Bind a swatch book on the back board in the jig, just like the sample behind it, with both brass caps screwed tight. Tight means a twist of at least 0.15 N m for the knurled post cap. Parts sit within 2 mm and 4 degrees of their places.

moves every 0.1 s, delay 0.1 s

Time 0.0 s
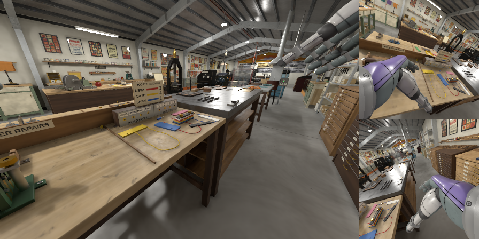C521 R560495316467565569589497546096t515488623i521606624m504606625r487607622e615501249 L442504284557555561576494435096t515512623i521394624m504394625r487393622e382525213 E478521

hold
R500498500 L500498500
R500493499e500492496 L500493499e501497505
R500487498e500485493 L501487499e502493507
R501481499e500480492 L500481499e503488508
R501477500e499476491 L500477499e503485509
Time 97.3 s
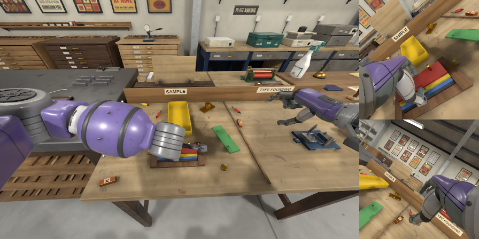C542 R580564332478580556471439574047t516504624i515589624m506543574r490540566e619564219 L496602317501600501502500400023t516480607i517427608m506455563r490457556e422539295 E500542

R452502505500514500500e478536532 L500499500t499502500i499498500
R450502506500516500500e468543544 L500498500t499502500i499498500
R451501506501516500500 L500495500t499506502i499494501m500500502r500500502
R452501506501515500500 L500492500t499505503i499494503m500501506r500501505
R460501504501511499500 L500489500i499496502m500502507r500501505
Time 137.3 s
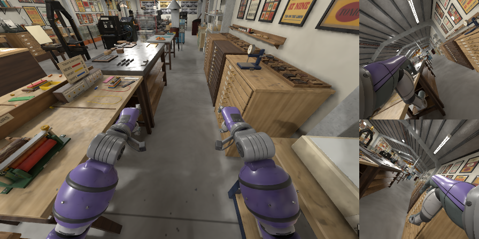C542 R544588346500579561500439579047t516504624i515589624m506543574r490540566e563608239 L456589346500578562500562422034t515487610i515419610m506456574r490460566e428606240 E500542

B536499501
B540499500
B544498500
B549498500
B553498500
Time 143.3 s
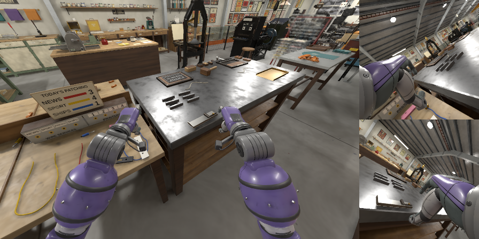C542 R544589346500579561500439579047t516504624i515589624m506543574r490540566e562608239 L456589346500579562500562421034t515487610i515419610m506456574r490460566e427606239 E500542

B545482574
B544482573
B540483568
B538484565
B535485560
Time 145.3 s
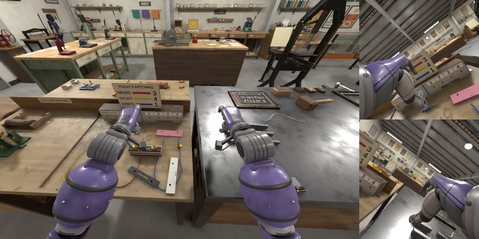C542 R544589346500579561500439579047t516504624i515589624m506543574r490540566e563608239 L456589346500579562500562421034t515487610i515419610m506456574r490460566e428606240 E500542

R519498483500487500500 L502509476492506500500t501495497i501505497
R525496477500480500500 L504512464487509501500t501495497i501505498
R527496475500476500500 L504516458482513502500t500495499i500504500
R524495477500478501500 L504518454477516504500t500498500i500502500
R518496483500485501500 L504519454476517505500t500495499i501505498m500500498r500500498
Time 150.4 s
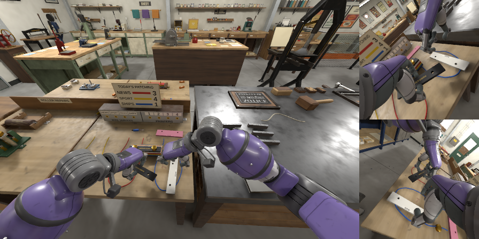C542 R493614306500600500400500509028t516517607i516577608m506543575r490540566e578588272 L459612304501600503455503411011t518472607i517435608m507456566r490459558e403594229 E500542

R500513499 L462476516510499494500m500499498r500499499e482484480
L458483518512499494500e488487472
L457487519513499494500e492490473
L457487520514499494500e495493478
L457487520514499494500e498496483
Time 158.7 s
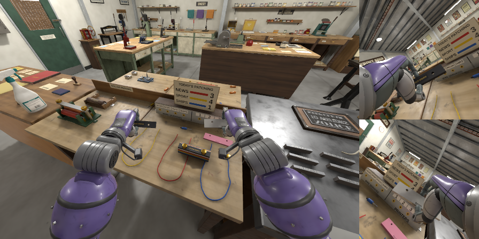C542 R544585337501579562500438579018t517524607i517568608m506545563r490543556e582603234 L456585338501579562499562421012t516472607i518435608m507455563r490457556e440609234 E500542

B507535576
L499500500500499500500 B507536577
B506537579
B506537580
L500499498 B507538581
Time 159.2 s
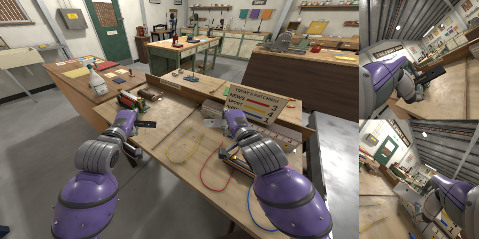C542 R544585337501579561500439579018t517524607i517568608m506545563r490543556e583603233 L456585338500579562500562421012t516472607i518435608m507455563r490457556e441609234 E500542

B507538582
B507538582
B507538582
Lt501493497 B506538582
B506538581
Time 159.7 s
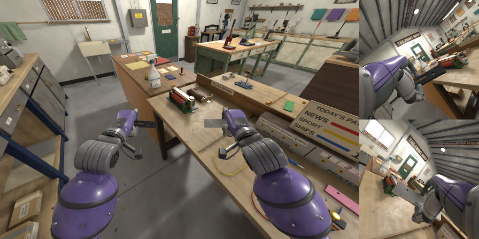C542 R544585337501579562500438579018t517524607i517568608m506545563r490543556e583603234 L456585337500579562500562421012t516472607i518435608m507455563r490457556e441609235 E500542

B507536578
B507534575
B506533572
B506531567
B506529562
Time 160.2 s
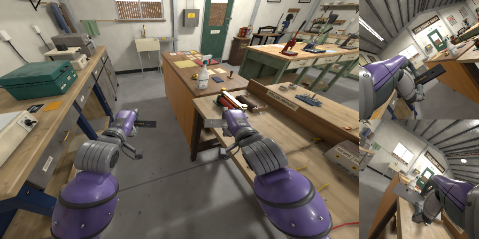C542 R544585337501579561500439579018t517524607i517568608m506545563r490543556e583603234 L456585337500579562500562421012t517472607i518435608m507455563r490457556e441609234 E500542

B505528559
B505525554
B505522549
B504519542
B503517536
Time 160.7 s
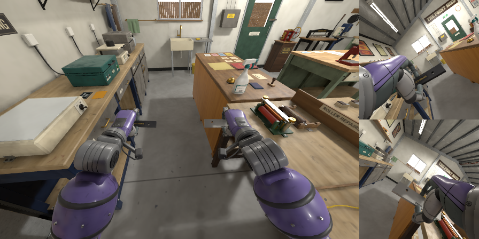C542 R544585337501579562500438579018t517524607i517568608m506545563r490543556e582603235 L457585338500579562500562421012t517472607i518435608m507455563r490457556e440609234 E500542

B503514530
B503511523
B502507516
B501504509
hold
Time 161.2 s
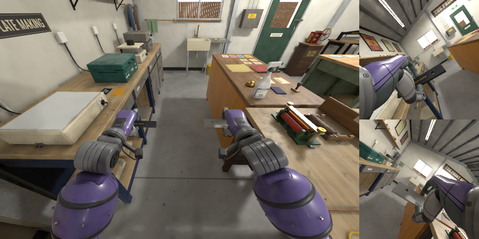C542 R544585337501579562500438579018t517524607i517568608m506545563r490543556e581603236 L457585337500579562500562421012t517472607i518435608m507455563r490457556e439610233 E500542

B503500500
B507500500
Rt499509497i502491496r500501500 B511500500
B515500500
B520500500
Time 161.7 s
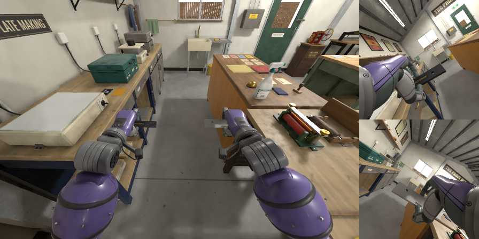C542 R544585337500579562500438579017t517524607i517568608m506545563r490543556e581603236 L456585338500579562500562421012t517472607i518435608m507455563r490457556e439610233 E500542

B524500500
B527500500
B531500500
Lt502493497i501509495 B535500500
B539500500
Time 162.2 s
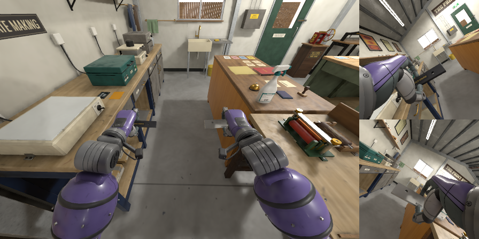C542 R544585337500579562500438579017t516524607i518569608m506545563r490544556e581603235 L456585338500579562500562421012t517472607i518435608m507455563r490457556e439610232 E500542

B543500500
B546500501
B549500501
B552500500
B555500500
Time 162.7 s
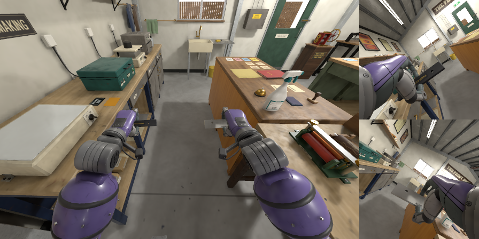C542 R544585337500579562500438579017t516524607i518569608m506545563r490544556e580603234 L456585338500579562500562421012t519472607i518436607m507455563r490457556e439610231 E500542

B557500500
Rt502509497 B560500500
B564500500
B565500500
B566500500
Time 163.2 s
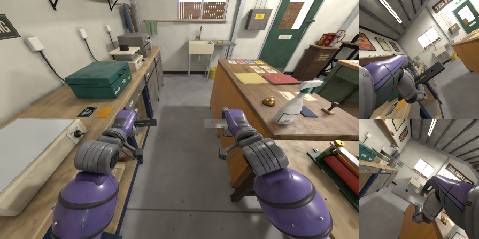C542 R544585337500579562500438579017t517524607i518568608m506545563r490544556e581603233 L456585337500579562500562421012t519472607i518436607m507455563r490457556e439610230 E500542

Lt499493497 B568500500
B570500500
B571500500
B573500500
B572500500
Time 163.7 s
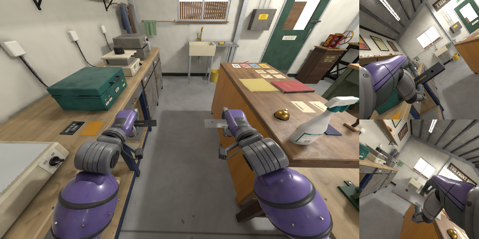C542 R544585337500579562500438579017t517524607i518568608m506545563r490544556e580603233 L456585338500579562500562421012t519472607i518435607m507455563r490457556e439610229 E500542

B573500501
B574500501
B576500500
B576500500
B574500500
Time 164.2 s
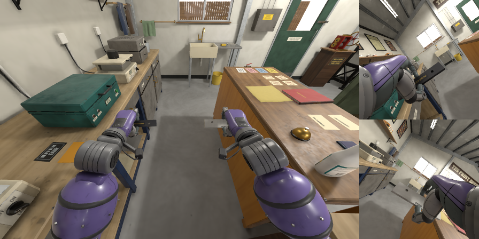C542 R544585337500579562500438579017t517524607i518568608m506545563r490544556e580603232 L456585337500579562500562421012t519472607i518435607m507455563r490457556e439610229 E500542

B574500500
B573500500
B571500500
B571500500
B567500500
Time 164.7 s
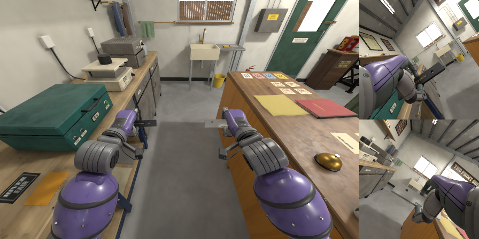C542 R544585337500579562500438579017t517524607i518568608m506545563r490544556e581603233 L456585337500579562500562421012t519472607i518435607m507455563r490457556e439610229 E500542

B568500500
Lt498493497i502509496 B564500500
B562500501
B560500501
B558500500
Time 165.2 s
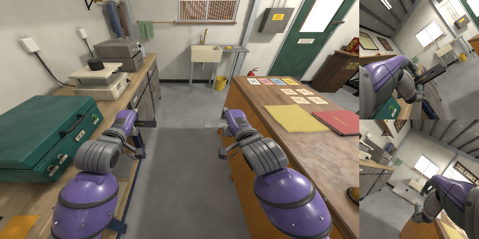C542 R544585337500579562500438579017t517524607i518568608m506545563r490544556e581603233 L456585338500579562500562421012t517472607i518435608m507455563r490457556e439610230 E500542

B554500500
B551500500
B549500500
B545500500
B542500500
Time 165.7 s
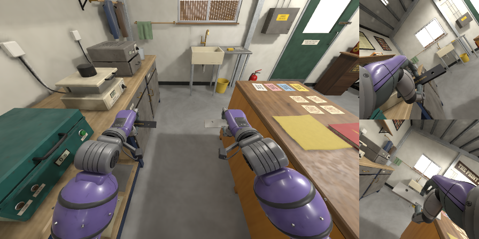C542 R544585337500579562500438579017t517524607i518568608m506545563r490544556e581603234 L456585337500579562500562421012t517472607i518435608m507455563r490457556e439609231 E500542

B539500500
B536500500
B532500500
B528500500
B523500500
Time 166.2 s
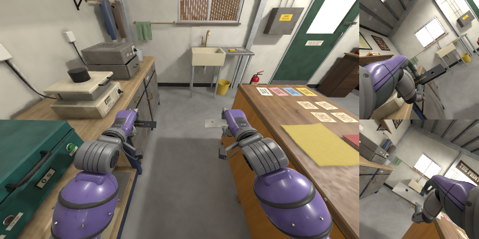C542 R544585337500579562500438579017t517524607i518568608m506545563r490544556e580603235 L456585337500579562500562421012t517472607i518435608m507455563r490457556e439609231 E500542

B518500500
B514500500
B511500500
B507500500
B503500500
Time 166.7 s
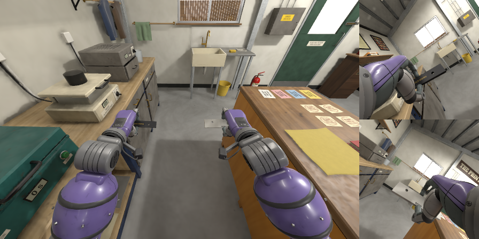C542 R544585337500579562500438579017t517524607i518568608m506545563r490544556e580603236 L456585337500579562500562421012t517472607i518435608m507455563r490457556e439610233 E500542

B503500500
B506500500
Lt501493497 B510500500
B514500500
B519500500
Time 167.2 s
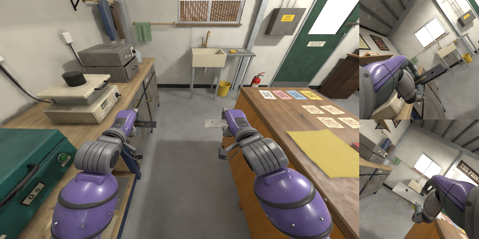C542 R544585337500579562500438579017t517524607i518568608m506545563r490544556e580603236 L456585338500579562500562421012t517472607i518435608m507455563r490457556e439610233 E500542

B523500500
B527500500
B531500500
B534500499
B538500499
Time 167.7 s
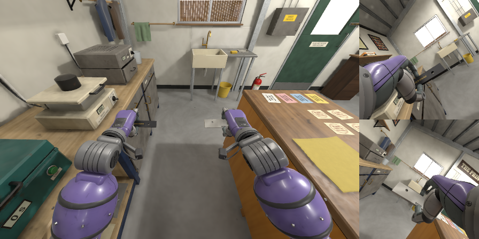C542 R544585337500579562500438579017t517524607i518568608m506545563r490544556e580603235 L456585338500579562500562421012t517472607i518435608m507455563r490457556e439610231 E500542

B541500500
B544500500
B548500500
B551500499
B554500499
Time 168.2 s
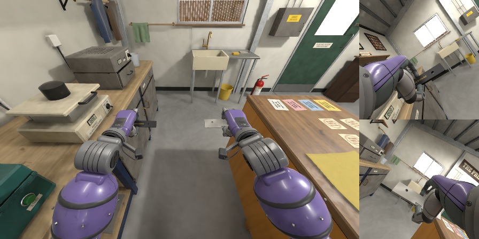C542 R544585337500579562500438579017t517524607i518568608m506545563r490544556e580603234 L456585338500579562500562421012t517472607i518435608m507455563r490457556e439610231 E500542

B557500500
B559500500
B562500499
B564500499
B566500500
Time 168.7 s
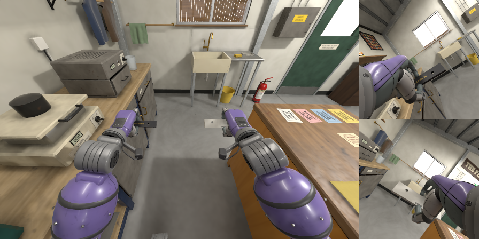C542 R544585337500579562500438579017t517524607i518568608m506545563r490544556e580603233 L456585338500579562500562421012t517472607i518435608m507455563r490457556e439610230 E500542

B568500500
B569500499
B571500499
B573500499
B573500500
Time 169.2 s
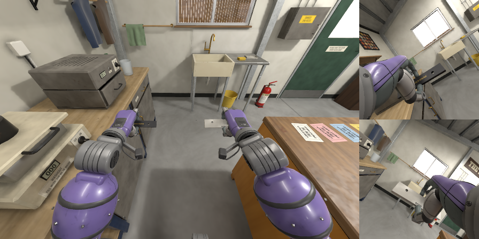C542 R544585337500579562500438579017t517524607i518568608m506545563r490544556e580603233 L456585337500579562500562421012t517472607i518435608m507455563r490457556e439610229 E500542

B574500500
B575500499
B575500499
B574500499
B574500499
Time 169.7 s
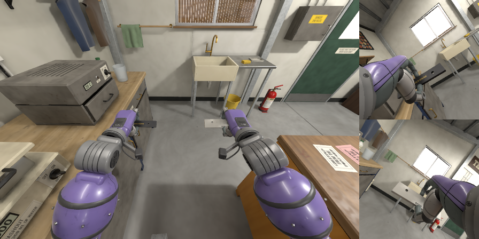C542 R544585337500579561500439579017t517524607i518568608m506545563r490544556e581603232 L456585337500579562500562421012t517472607i518435608m507455563r490457556e439609229 E500542

B574500500
B574500500
B572500499
B570500499
B568500500
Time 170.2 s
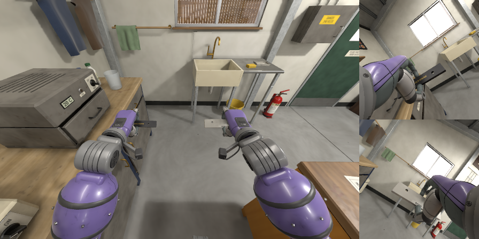C542 R544585337500579561500439579017t517524607i518568608m506545563r490544556e580603232 L456585337500579561500561421012t517472607i518435608m507455563r490457556e439609229 E500542

B568500500
B567500499
B564500499
B561500499
B558500500
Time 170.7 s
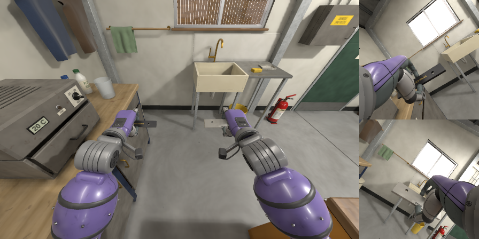C542 R544585337500579561500439579017t517524607i518568608m506545563r490544556e580603233 L456585337500579562500562421012t517472607i518435608m507455563r490457556e439609230 E500542

B556500500
B554500500
B550500499
B546500499
B542500500
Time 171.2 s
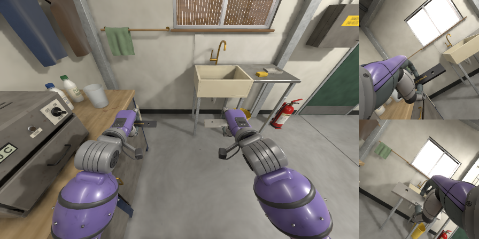C542 R544585337500579561500439579017t517524607i518568608m506545563r490544556e580603234 L456585337500579561500561421012t517472607i518435608m507455563r490457556e439609230 E500542

B540500500
B536500500
B533500499
B529500500
B524500500
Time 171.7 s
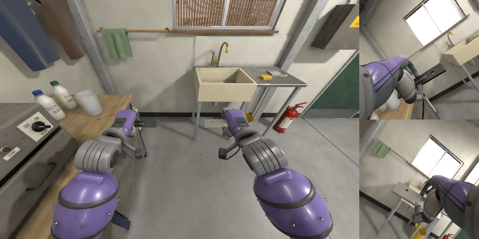C542 R544585337500579562500438579017t517524607i518568608m506545563r490544556e580603235 L456585337500579562500562421012t517472607i518435608m507455563r490457556e439609231 E500542

B520500500
B516500500
B512500500
B508500500
hold
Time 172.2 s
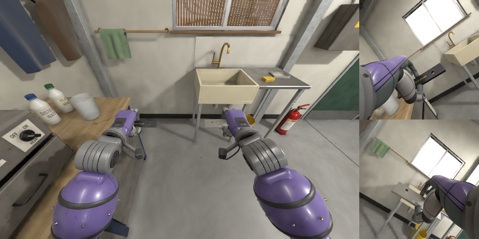C542 R544585337500579562500438579017t517524607i518568608m506545563r490544556e580603236 L456585337500579562500562421012t517472607i518435608m507455563r490457556e439609233 E500542

B502500498
B504499496
B509498493
B514497489
B519496485
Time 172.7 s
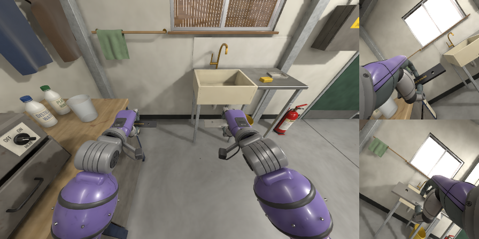C542 R544585338500579562500438579017t517524607i518568608m506545563r490544556e580603237 L456585338500579562500562421012t517472607i518435608m507455563r490457556e438610233 E500542

B522495482
B526494478
B530494475
B534493472
B537491469
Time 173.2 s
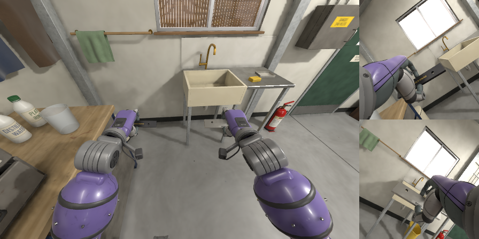C542 R544585337500579562500438579017t517524607i518568608m506545563r490544556e580603236 L456585338500579562500562421012t517472607i518435608m507455563r490457556e438610231 E500542

B541490466
B545490462
B548489460
B552488457
B553487455
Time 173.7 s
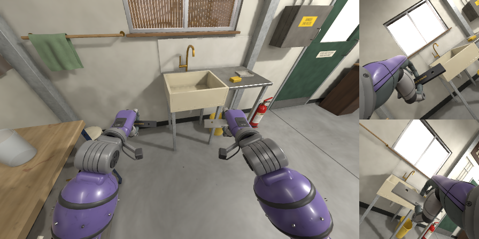C542 R544585337500579562500438579017t517524607i518568608m506545563r490544556e580603235 L457585338500579562500562421012t517472607i518435608m507455563r490457556e438610230 E500542

B556486453
Lt502493497i501509496 B560485450
B562485448
B563485447
B566484444
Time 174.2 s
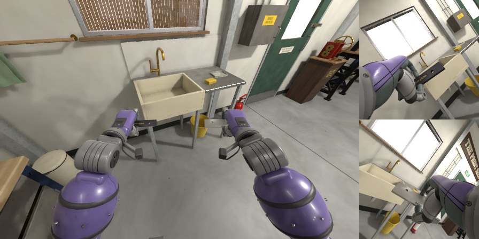C542 R544585337500579562500438579017t517524607i518568608m506545563r490544556e580603234 L457585338500579562500562421012t519472607i518436608m507455563r490457556e438609228 E500542

B566483444
B569482442
B569482442
B569483442
B572482440
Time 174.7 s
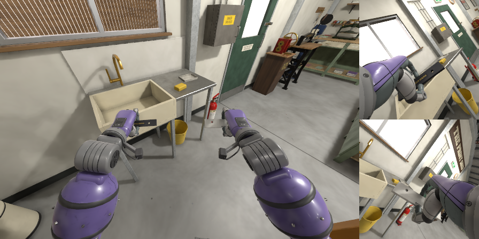C542 R544585337500579562500438579017t517524607i518568608m506545563r490544556e580603234 L456585337500579561500561421012t519472607i518436607m507455563r490457556e438609228 E500542

Lt499492497 B573481439
L501501503 B571482440
B572482439
B572482440
B571482441
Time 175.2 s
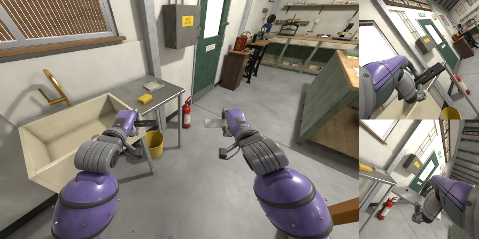C542 R544585337500579562500438579017t517524607i518568608m506545563r490544556e580603235 L456585338500579562500562421012t519472607i518436608m507455563r490457556e438610228 E500542

B571482440
B570482441
B568483443
B565484445
B564484446
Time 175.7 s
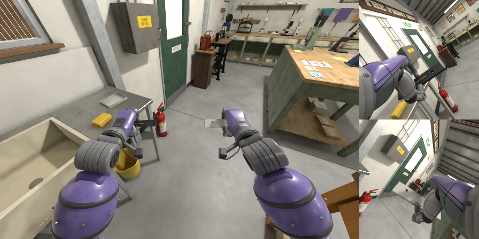C542 R544585337500579562500438579017t517524607i518568608m506545563r490544556e580603235 L456585338500579562500562421012t519472607i518436608m507455563r490457556e438609228 E500542

B562484448
Rt502509498i501491496 B560485450
B557486452
B554487455
B551488457
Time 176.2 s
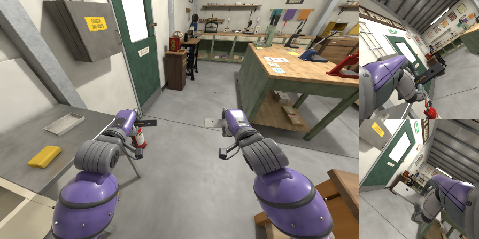C542 R544585337500579562500438579017t519524607i517568607m506545563r490544556e580603235 L456585338500579561500561421012t519472607i518436608m507455563r490457556e438609229 E500542

B549489459
B547489461
B542490465
B539491467
B535492471
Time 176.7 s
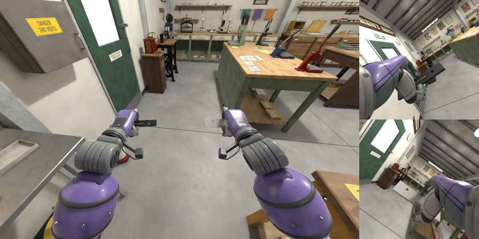C542 R544585337500579562500438579017t519524607i517568607m506545563r490544556e580603235 L456585338500579561500561421012t519472607i518436608m507455563r490457556e438609230 E500542

Rt499509497 Lt499492497 B531493474
B527494477
B523495480
B519496484
B515497488
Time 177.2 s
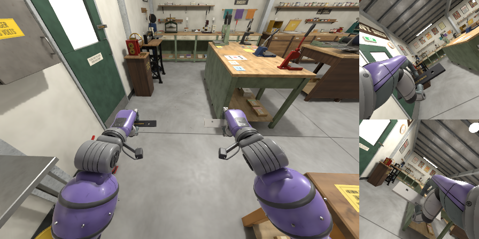C542 R544585337500579562500438579017t518524607i517568607m506545563r490544556e580603236 L456585338500579562500562421012t518472607i518436608m507455563r490457556e438609232 E500542

B511498491
B507499495
B503500498
B502501498
B505501495
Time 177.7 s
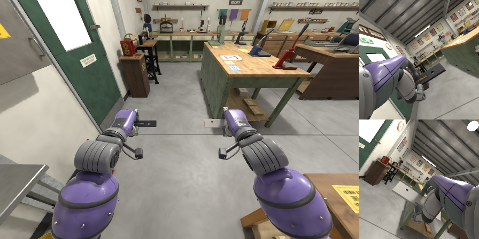C542 R544585337500579562500438579017t518524607i517568607m506545563r490544556e580603237 L456585338500579562500562421012t518472607i518436608m507455563r490457556e439610233 E500542

B511501492
B516502489
B520503485
B523503482
B527504480
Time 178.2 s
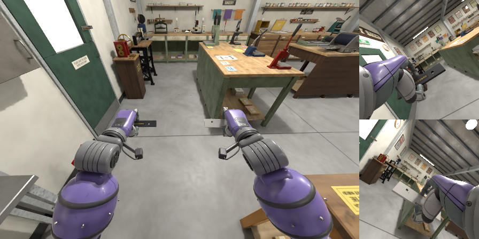C542 R544585337500579562500438579017t518524607i517568607m506545563r490544556e581603236 L456585338500579562500562421012t518472607i518436608m507455563r490457556e439610232 E500542

B531504477
B534505474
B538505470
B542505467
B546506465
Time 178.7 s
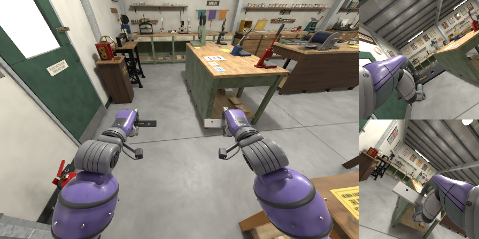C542 R544585338500579562500438579017t518524607i517568607m506545563r490544556e581603236 L456585338500579562500562421012t518472607i518436608m507455563r490457556e439610231 E500542

B549506464
B552506461
B554507458
B557507455
B560507455
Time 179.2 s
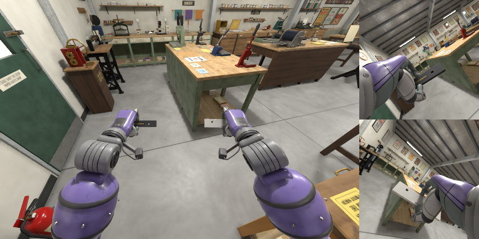C542 R544585337500579562500438579017t518524607i517568607m506545563r490544556e581603235 L456585338500579562500562421012t518472607i518436608m507455563r490457556e439610229 E500542

B562507454
B564507451
B566507449
B568508448
B571508446
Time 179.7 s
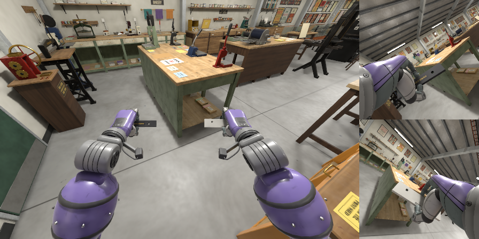C542 R544585337500579562500438579017t518524607i517568607m506545563r490544556e581603235 L456585338500579562500562421012t518472607i518436608m507455563r490457556e439610229 E500542

B571508446
B571508446
B571507445
B574507444
B573508445
